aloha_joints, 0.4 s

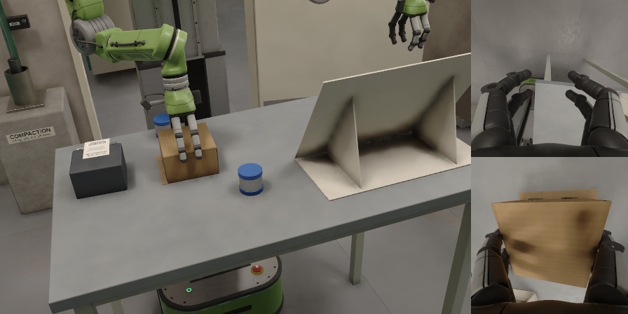R joints -31 -41 36 106 138 113 -2, 305 -86 57, 16 -1 -99, -98 7 -17, 126, tips 18 -77 145, 18 75 146, -18 74 146, -18 -78 145. L joints 85 5 51 48 132 131 -129, 119 676 140, 0 0 -100, 100 7 0, 57, tips 19 36 146, 18 -36 146, -18 -37 146, -18 37 146. Torso joints 847. Base. Camera 1331 -252 635, -82 23 -52, 31 95 -8
[1.489, 0.087, 0.893, 0.839, 2.306, 2.292, -2.255, 0.45, 0.019, 0.036, 0.146, 0.018, -0.036, 0.146, -0.018, -0.037, 0.146, -0.018, 0.037, 0.146, -0.546, -0.723, 0.627, 1.844, 2.404, 1.967, -0.036, 1.00, 0.018, -0.077, 0.145, 0.018, 0.075, 0.146, -0.018, 0.074, 0.146, -0.018, -0.078, 0.145, 0.847, 0.000, 0.000, 0.000]

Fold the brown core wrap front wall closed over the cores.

[1.489, 0.086, 0.894, 0.839, 2.305, 2.293, -2.255, 0.45, 0.019, 0.037, 0.146, 0.018, -0.037, 0.146, -0.018, -0.038, 0.146, -0.018, 0.038, 0.146, -0.535, -0.715, 0.628, 1.832, 2.407, 1.974, -0.049, 0.95, 0.018, -0.065, 0.149, 0.018, 0.064, 0.150, -0.018, 0.064, 0.150, -0.018, -0.062, 0.151, 0.847, 0.000, 0.000, 0.000]
